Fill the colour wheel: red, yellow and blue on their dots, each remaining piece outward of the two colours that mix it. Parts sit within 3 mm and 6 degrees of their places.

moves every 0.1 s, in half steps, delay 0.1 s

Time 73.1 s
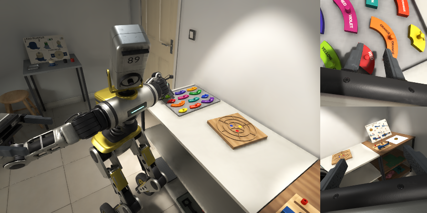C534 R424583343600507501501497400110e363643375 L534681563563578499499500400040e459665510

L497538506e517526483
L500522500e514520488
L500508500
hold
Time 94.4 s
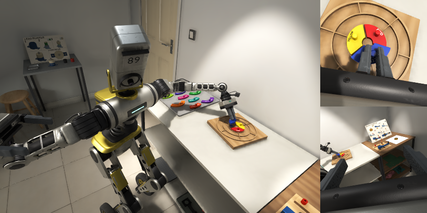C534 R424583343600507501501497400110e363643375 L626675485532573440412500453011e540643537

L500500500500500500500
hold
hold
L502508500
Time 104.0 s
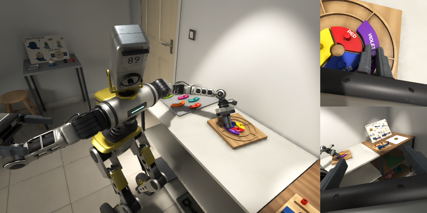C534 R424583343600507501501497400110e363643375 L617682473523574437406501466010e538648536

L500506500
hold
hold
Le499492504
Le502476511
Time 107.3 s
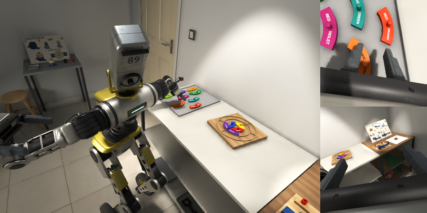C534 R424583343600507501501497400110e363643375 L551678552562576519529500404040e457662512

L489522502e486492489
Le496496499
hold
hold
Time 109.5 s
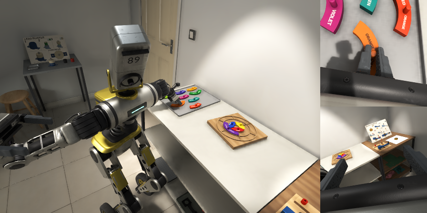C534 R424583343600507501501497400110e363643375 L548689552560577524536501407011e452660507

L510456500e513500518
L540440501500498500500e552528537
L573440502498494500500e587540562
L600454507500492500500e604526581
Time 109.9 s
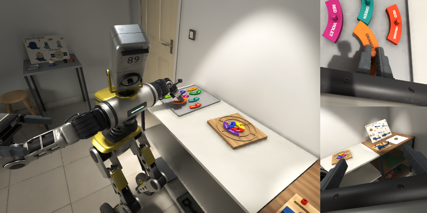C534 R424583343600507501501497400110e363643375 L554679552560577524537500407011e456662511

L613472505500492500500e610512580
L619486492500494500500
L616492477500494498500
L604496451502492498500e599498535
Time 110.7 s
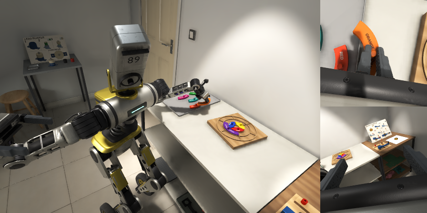C534 R424583343600507501501497400110e363643375 L597674536557577530547500412011e501665534

L553496393498492500500e593452524
L544496388498492498500e600426529
L540500385498492500500e614412520
L546502388498490502500e627416493
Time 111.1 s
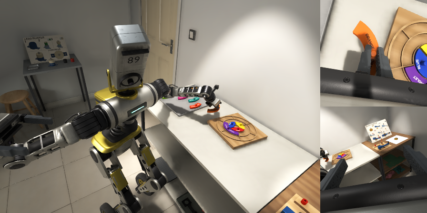C534 R424583343600507501501497400110e363643375 L608673513555576534552500415011e522656538

L552498399498490502500e625418471
L544496434498492500500
L530496467
L522500477498498500500
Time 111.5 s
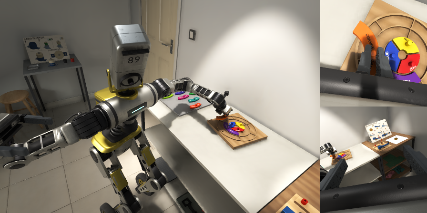C534 R425583343600507501501497400110e363642375 L618673496553576538558500418011e547639534

L522500479
L522500479
L522500477
L522498479500498500500
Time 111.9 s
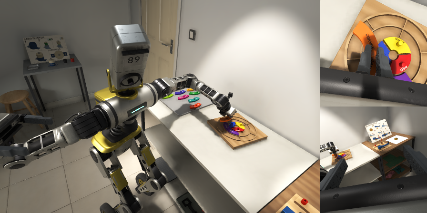C534 R424583343600507501501497400110e363643375 L622673491552576538558500419011e554630531

L521498481
L528496480500496500500e540364432
L540500468498494502500e542396412
L550498456498494500500e540434407
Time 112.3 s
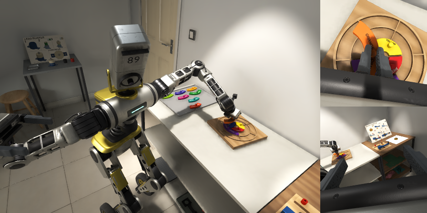C534 R424583343600507501501497400110e363643375 L628673487551576540561500421011e562603522

L553498452500496500500e537468413
L559502449500496500500e536486411
L564504446498494500500e534500408
L552510454
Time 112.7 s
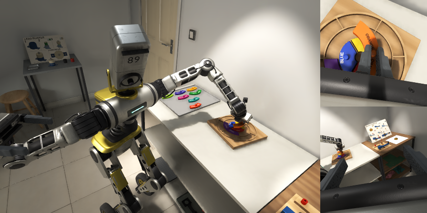C534 R424583343600507501501497400110e363642375 L641673477549576542564500423011e571594502

L534512469500498500500
L517508487
hold
hold
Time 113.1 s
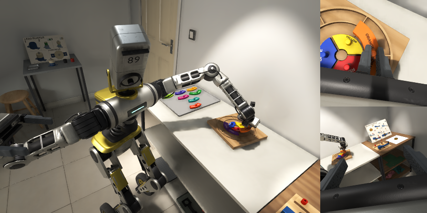C534 R424583343600507501501497400110e363643375 L647675471548577542566500425011e575596490

hold
L502510502
L502520502500500498500
L502526500
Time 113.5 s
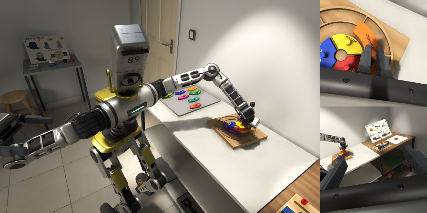C534 R424583343600507501501497400110e363643375 L647676471549577542566500425011e575596490

L502524500
L502522500
L500518500
L500516500
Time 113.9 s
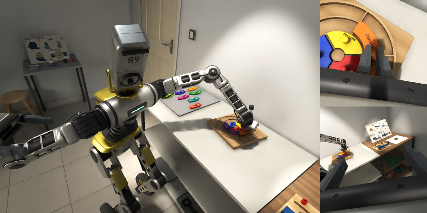C534 R424583343600507501501497400110e363643375 L647682471549576542566499425011e576599488

L500512500
L500506500
hold
hold
L500500500500500500529
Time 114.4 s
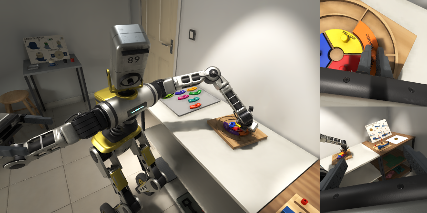C534 R424583343600507501501497400110e363643375 L647683471549576542566500425011e576600487

hold
L500496500
L500490502
L496474510500498500500
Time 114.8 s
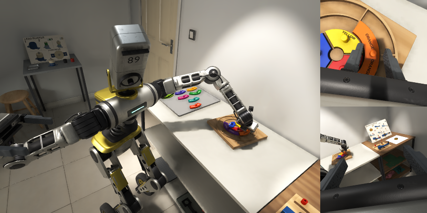C534 R424583343600507501501497400110e363643375 L647683471549576542566500424040e576600487

L490458523
L476454559500496502500
L462464593497494504500
L455482608497492504500e457512620
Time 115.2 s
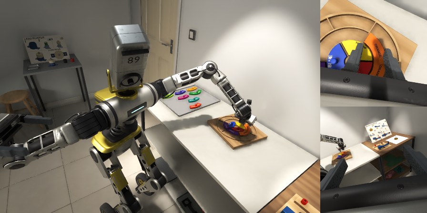C534 R424583343600507501501497400110e363643375 L644674480548577543567500426040e573595495

L455494606498490502500
L463500587500490502500e455550596
L471502562500490502500e464554569
L479502551500490502500e472538546
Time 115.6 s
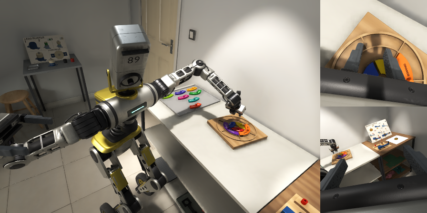C534 R424583343600507501501497400110e363643375 L635673500543579544572499430040e563601520

L480502545500492502500e477504528
L480500543500492502500e482464511
L473500562500488502500e480428499
L459502595500482502500e470416499
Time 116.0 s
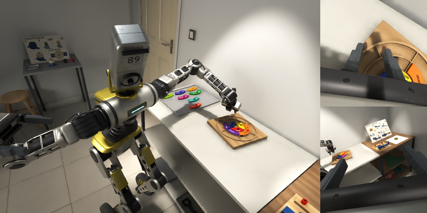C534 R424583343600507501501497400110e363642375 L630674510540579546576500435040e558603527

L450500615498474502500e461426503
L447500621495470503500
L446502623497466504500
L446502623497464504500
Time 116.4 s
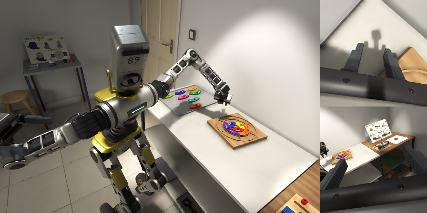C534 R424583343600507501501497400110e363643375 L620674534529581551587499451040e551587527

L445504620495462503500e484478501
L447502619496458501500
L447502619498454502500
L447502617498452502500
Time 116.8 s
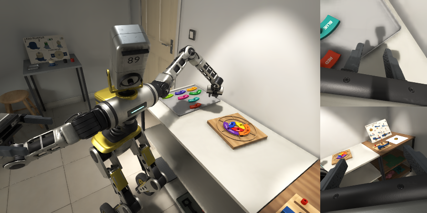C534 R424583343600507501501497400110e363643375 L608674560512583554598499479040e546583528

L446504616496450501500
L447506617496448501500
L448510613498446500500
L454518604498448500500
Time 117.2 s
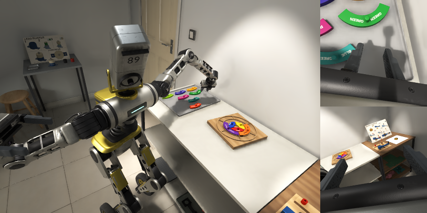C534 R424583343600507501501497400110e363643375 L597675585491585552599500517040e546588532

L464526577498460500500
L480532545498476500500
L490526521500488500500
hold
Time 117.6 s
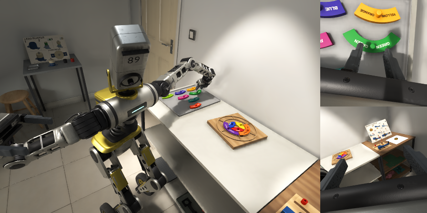C534 R424583343600507501501497400110e363643375 L590681600479586547591500542040e550602534

L500502502
hold
hold
L496516510
L493530517
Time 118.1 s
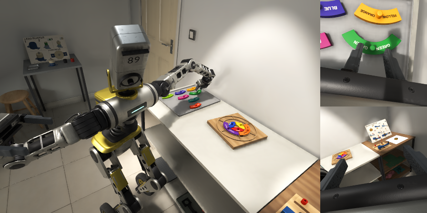C534 R424583343600507501501497400110e363643375 L590682600478586547591500542040e550604534

L494536513
L497530506
L500518502
hold
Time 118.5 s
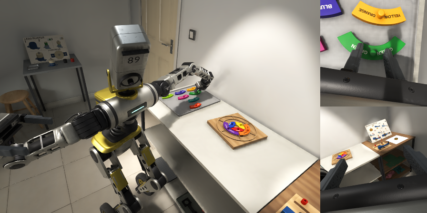C534 R424583343600507501501497400110e363643375 L589689603478586547591500542040e552610534

hold
L500500498500502500487
hold
hold
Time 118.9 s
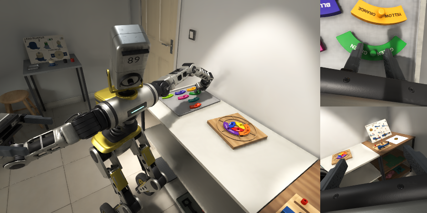C534 R424583343600507501501497400110e363643375 L589689603478586547591500542028e552610534

hold
L500500502500498500473
hold
L500502500500500500500
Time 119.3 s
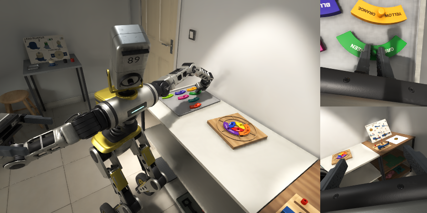C534 R424583343600507501501497400110e363643375 L589689603478586547591500542011e552611534

hold
hold
hold
L501478496500502500500
L503454492500506500500
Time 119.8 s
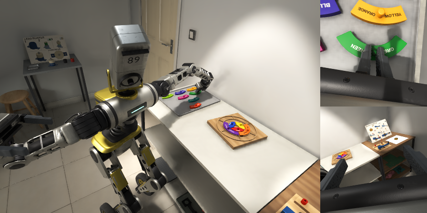C534 R424583343600507501501497400110e363643375 L589689603478586547591500542011e552611534

L510434479500524500500
L519434461500546500500e457402503
L528450446500558500500e456410498
L529476440500562500500e462432496
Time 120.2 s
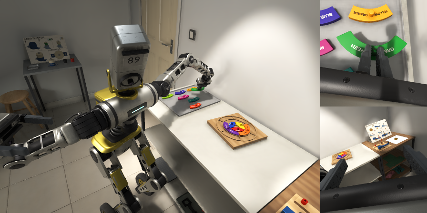C534 R424583343600507501501497400110e363643375 L592676597490585551598500519011e546595535

L529494438500564500500
L529498438498564500500
L529498440498564500500
L529500440500564500500
